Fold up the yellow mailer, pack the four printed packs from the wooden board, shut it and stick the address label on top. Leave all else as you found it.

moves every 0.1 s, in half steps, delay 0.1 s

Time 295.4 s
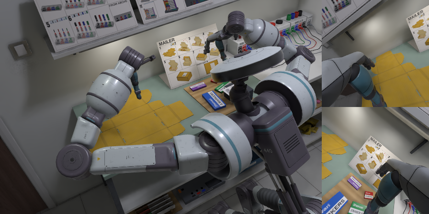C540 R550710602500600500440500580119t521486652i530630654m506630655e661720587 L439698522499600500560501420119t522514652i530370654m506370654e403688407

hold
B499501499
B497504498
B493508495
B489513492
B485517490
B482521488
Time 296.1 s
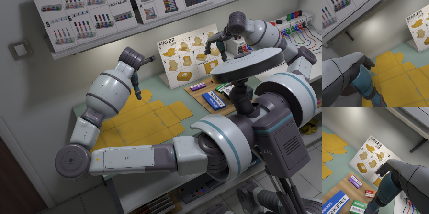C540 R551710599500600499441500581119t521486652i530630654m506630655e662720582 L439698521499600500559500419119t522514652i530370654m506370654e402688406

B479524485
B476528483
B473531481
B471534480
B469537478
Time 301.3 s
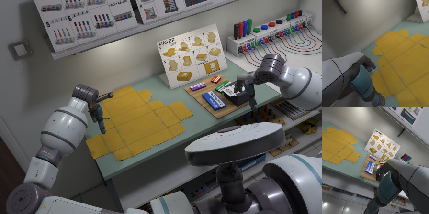C540 R570710503500600500471500596119t521486652i530630654m506630655e670720452 L396728499507599486543484411099t521501654i530382655m506382654e369700377

L449574557500496500500e513520533
L465576546
L479572533
L490556518
L497536510
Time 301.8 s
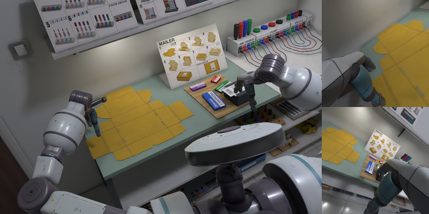C540 R570710503500600500471500596119t521486652i530630654m506630655e670720452 L385746511509598484545482413099t521502653i530382655m506382654e372706384

L501518503
L502506501
hold
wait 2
R498502499499500502500
R495504496497500503500
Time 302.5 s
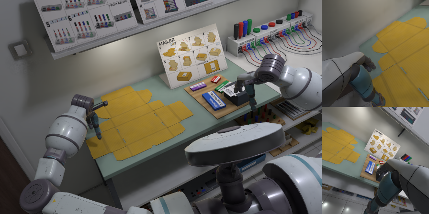C540 R570710503500600500471500596119t521486652i530630654m506630655e670720452 L384751512508599485545483413099t521502653i530382655m506382654e373708385

R490508493494500506500e504496495
R485510489491500508500e506494495
R481514486488502511500e506494494
R476516484485502514500e506496495
R472518481480504517500e506494494
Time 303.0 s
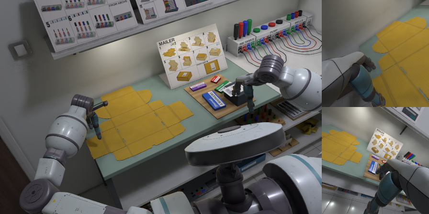C540 R567712501494600494471504596119t521486652i530630654m506630655e671719451 L384751512508599485545483413099t521502653i530382655m506382654e373708385

R470518476478504518500e509494492
R467518471474506521500e509492490
R464520468470508522500e511494491
R463518465465510525500e512492489
R461514463463512526500e515490486
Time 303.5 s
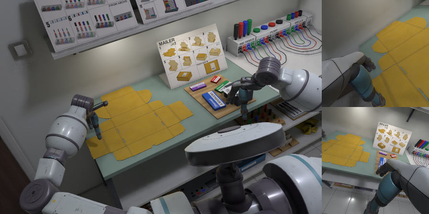C540 R558717494478594475474519595119t521486652i530630654m506630655e672718450 L384752512508599485545483413099t521502653i530382655m506382654e373708385

R460512460458516529500e516490484
R459508456453518529500e516490484
R461504456447522529500e516490482
R460496460443526528500e516490484
R463490463437530528500e517488480
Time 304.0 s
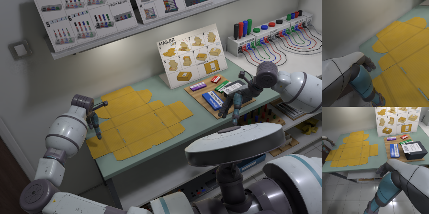C540 R547719482452571448479548585119t521486652i530630654m506630655e676716446 L384751512508599485545483413099t521502653i530382655m506382654e373708385

R464486468431532527500e516488482
R467480477427536525500e519486479
R471476487421538524500e519486479
R475472499417542524500e521486473
R479470512411544523500e518488476
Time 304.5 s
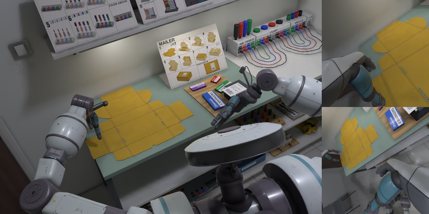C540 R537712474424521438484586549119t521486652i530630654m506630654e680713442 L384751513508599485545483413099t521502653i530382655m506382654e373708385

R483468528408546519500e517488478
R486466546404546520500e511490485
R484462566401548522500e507494490
R481460586400548525500e500500500
R478454610399550529500e492504512
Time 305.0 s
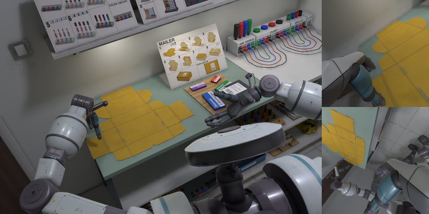C540 R531702485408468479472594480119t521486652i530630654m506630654e683710438 L384751512508599485545483413099t521502653i530382655m506382654e373708385

R473452628401548534500e478508529
R468452637407546536500e469514540
R462454637414542534500e456514553
R459460632416540533500e448516559
R456468627420536534500e442512564
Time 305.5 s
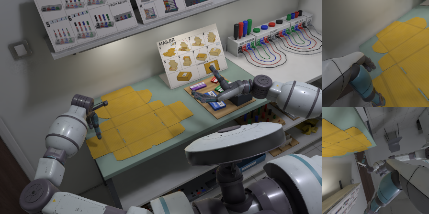C540 R525689519425456549434542438119t521486652i530630654m506630654e677712446 L384751513508599485546483413099t521502653i530382655m506382654e373708385

R455480618421534532500e435508566
R451494608422532528500
R449502597421530526500
R447516584421528524500
R443524568423526520500
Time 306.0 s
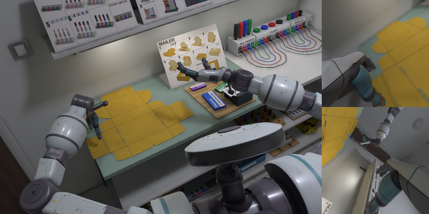C540 R514687550453490588414481452119t521486652i530630654m506630654e661714462 L384751513508599485545483413099t521502653i530382655m506382654e373708385

R442534553425526519500
R442538538426526515500e426486550
R442544524427524513500e427478546
R444542512430524510500e428472542
R447546502433524506500e429474539
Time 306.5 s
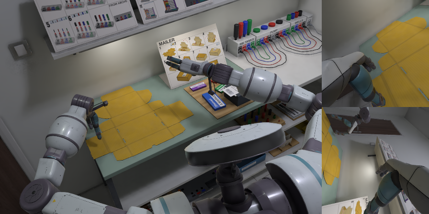C540 R501698563470544585414449496119t521486652i530630654m506630654e642711475 L384751513508599485545483413099t521502653i530382655m506382654e373708385

R454544494436526503500e430474535
R461542490439526500500e432474531
R471540487444526497500e437474527
R479534485449526497500e443474522
R490532484451528495500e450472518
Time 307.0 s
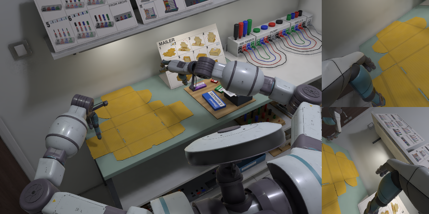C540 R491711561484582554420457542119t521486652i530630654m506630654e625705484 L384751513508599485545483413099t521502653i530382655m506382654e373708385

R497526484454528494500e455470515
R501524484456526493500e460474513
R505518485461526492500e461478511
R509514486465524491500e463478510
R510510487469524490500e466480508
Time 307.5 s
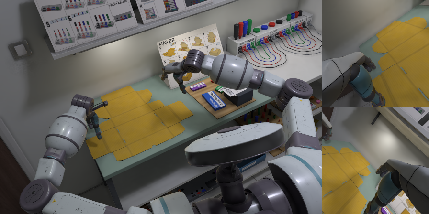C540 R490719556496597523431481570119t521486652i530630654m506630654e614699487 L384751512508599485545483413099t521502653i530382655m506382654e373708385

R510508487473522492500e473482506
R510506487475518492500e480482504
R510504488479516493500
R510502488482514492500
R507500490485512493500
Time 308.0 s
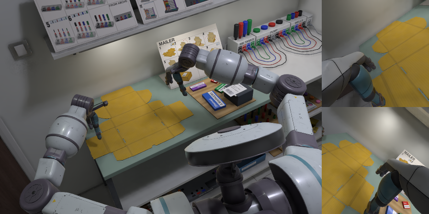C540 R493721551505600496446506584119t521486652i530630654m506630654e608694489 L384752512508599485545483413099t521502653i530382655m506382654e373708385

R505500491487510494500
R504500493490508497500
R504500495494504498500
hold
R500498500499500497500
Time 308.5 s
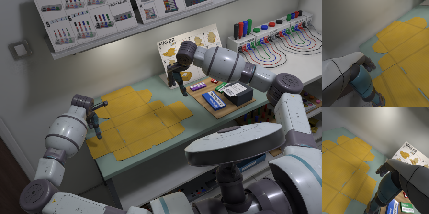C540 R495722548507599485454517587119t521486652i530630654m506630654e605693489 L384751512508599485545483413099t521502653i530382655m506382654e373708385

hold
hold
hold
R497510510t500501500i500499500m500499500
R492522520t500504501i500496501m500495500
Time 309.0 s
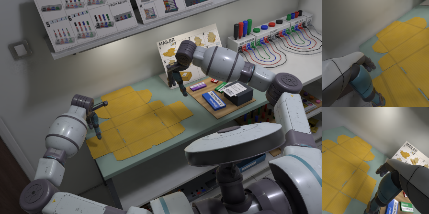C540 R495721548509598485454518587119t521486652i530630654m506630654e605693489 L384751512508599485545483413099t521502653i530382655m506382654e373708385

R483544534499502502500t500507501i500493501m500492500
R472558548t500508501i500493501m500490500e467522504
R467578559t500507500i500495500m500495500e456528505
R466586561i500496500m500496500e453532504
R472590550t500506501i500497500
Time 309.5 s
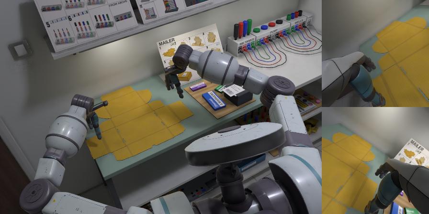C540 R490733558508598484455518587104t522496653i530621655m506620654e598697490 L384751513508599485546483413099t521502653i530382655m506382654e373708385

R480580538t500501500i500499500
R489560522
R495542511
R499520504
hold
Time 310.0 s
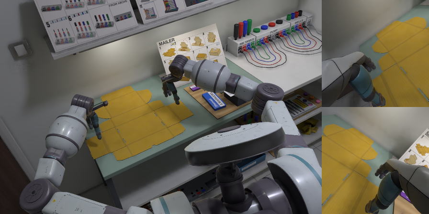C540 R486750566508598484455518587100t522498653i530618655m506619654e590705491 L384751513508599485545483413099t521502653i530382655m506382654e373708385

hold
hold
R501516498 L499516497
R501532496 L497532495
R501546496500498500500e509514499 L497544495
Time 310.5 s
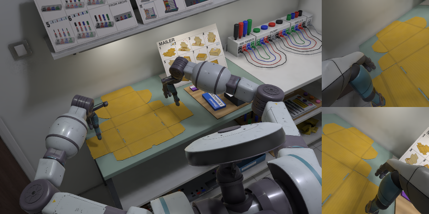C540 R486752566508599484455517587100t522498653i530618655m506619654e590706491 L384752512508599485545483413099t521502653i530382655m506382654e373708384

R501542498e504514499 L499540497
R500534500 L501534498
R498522499 L500522500
R498512499 L501514498
Li500499500
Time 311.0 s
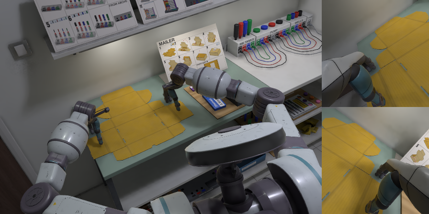C540 R486761565507599485454517587100t522498653i530618655m506618654e591710490 L384760512508599486546484412099t521502653i530382655m506382654e372712383

L500512500496500499500
Lm500500501
Li500500499
R501508498m500500501 L501512498
R501508496 L502510494
R508508488 L507508485
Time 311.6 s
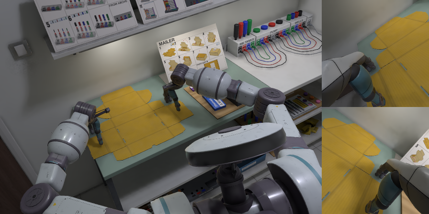C540 R486761565507599486454516587100t522498653i530618655m506619654e592710490 L384760512507599486546485412099t521502653i530382654m506382654e372712383

R515508473499502497500 L512508474
R524506455 L520506462e489492474
R533506441496504499500m500497501 L528504452494504498500i500500501
R541506429494504498500e564502491 L532504443m500503502
R547506418494506498500i500499500m500497500e569502488 L534504437497506497500m500503501
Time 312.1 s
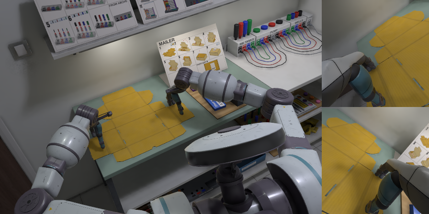C540 R491761556507599487455515588101t522498653i530619655m506620655e601711489 L388760503506599486544484412101t521502653i530382655m506380654e370711377

R548506412496506499500e572502485 L535506434497506497500m500504501
R549506410496506499500e571504482 L536506432497506497500m500504500
R548506412494506498500e564502482 L538506432496506499500
R548506414494506498500e560502481 L535504434496506499500i500499499
R545506418494506498500e554500481 L534504437495506496500m500503500
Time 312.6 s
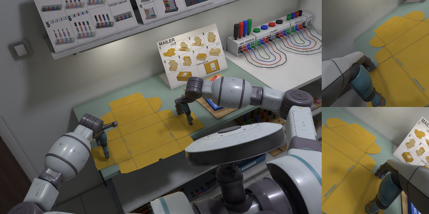C540 R502761534506599486460515590100t522498653i530618655m506618654e619712485 L397760487505599486540485410099t521502653i530383655m506382655e366710363

R540506425 L531504442
R531502441495504496500 L525500453497504497500
R521494460 L516492467m500501500
R510482480496502499500 L507480483
R504470495 L501468496m500499500
